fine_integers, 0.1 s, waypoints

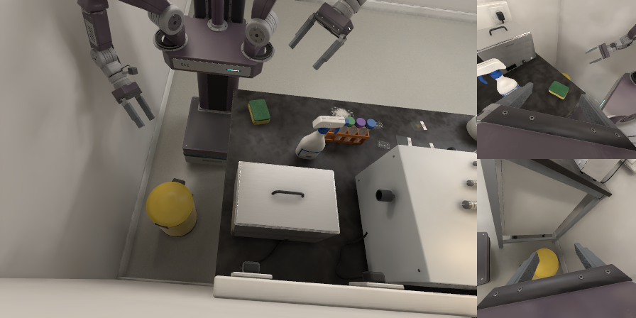R 420 -232 856, 55 53 -64, 80 -11 60, 85. L 294 317 1146, 49 -54 -68, -80 -59 -10, 110. Camera 968 102 1716, -44 4 -90, -7 99 8
42049,-23194,85589,18913,20650,13090,8500,29431,31711,114622,23423,-12553,10824,11000

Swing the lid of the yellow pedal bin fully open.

42816,-22641,82471,17934,21420,12814,8500,28721,33449,114435,23896,-12444,10802,11000
